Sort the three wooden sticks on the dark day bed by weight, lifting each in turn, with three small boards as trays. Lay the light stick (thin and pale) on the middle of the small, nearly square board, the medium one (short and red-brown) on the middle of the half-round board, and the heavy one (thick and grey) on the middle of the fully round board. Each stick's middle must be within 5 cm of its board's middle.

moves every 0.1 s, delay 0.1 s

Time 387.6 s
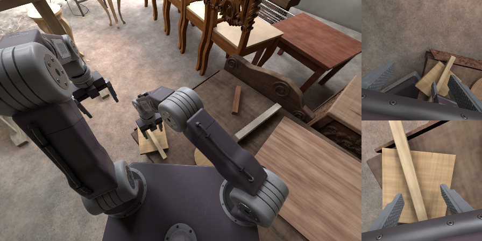C559 R465687344500600501586499551075e501580307 L418635346500600500574500567110e442542293

R546482522503509499500
R548486523504509499500
R549488523504510498500
R550490524504510499500
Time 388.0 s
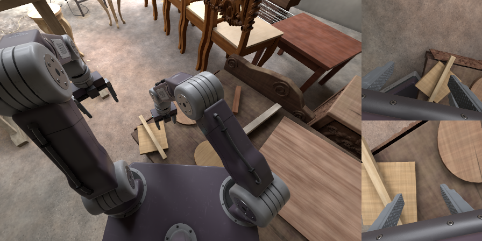C559 R483680353501600506592497540075e511570310 L418635346500600500574500567110e442542293

R550491524504510499500
R551493524504510499500
R550493525505509499500
R550494524505509499500
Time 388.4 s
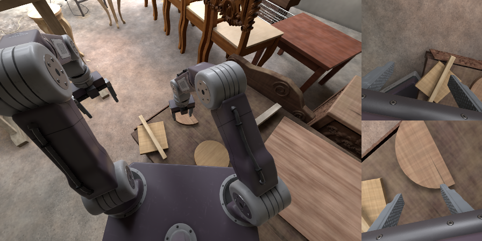C559 R504676363503599511596494526075e523565313 L418635346500600500574500567110e442542293

R550495524505510499500
R551496525504510500500
R551497525504510500500
R551498524505510500500
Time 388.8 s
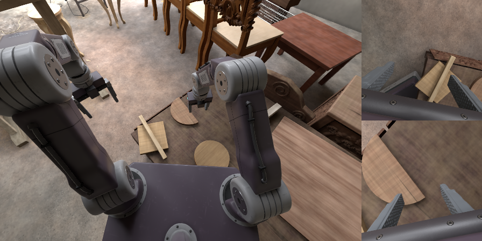C559 R526674373505599517599493512075e534564316 L418635346500600500574500567110e442542293

R550498524505510500500
R550498525505509500500
R550499525505509500500
R550499525505510500500
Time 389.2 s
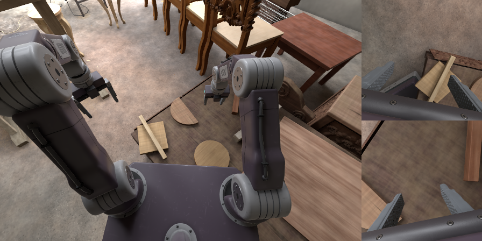C559 R547674384506597522600494497075e545567320 L418635346500600500574500567110e442542293

R550500525505510501500
R550501526506509501500
R550503525506509501500
R546504523505508501500
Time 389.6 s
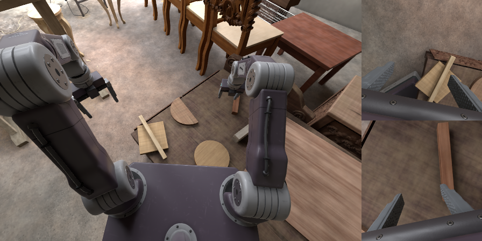C559 R568674394508596527599497483075e556573323 L418635346500600500574500567110e442542293

R540505521504508501500
R531506516504506500500
R521507511503504500500
R510504506
